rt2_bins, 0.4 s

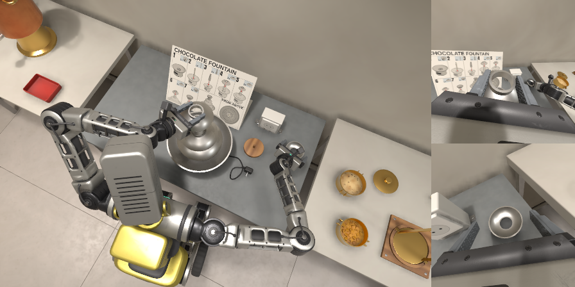R 516 -472 85, 71 -34 -62, -43 -90 0, 110. L 409 -43 423, 82 -44 -38, -48 -88 0, 53. Base. Camera 4 -233 1263, 34 10 -93, 30 -95 1

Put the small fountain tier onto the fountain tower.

0 128 128 128 128 128 128 0 125 126 101 128 128 128 154 128 128 128
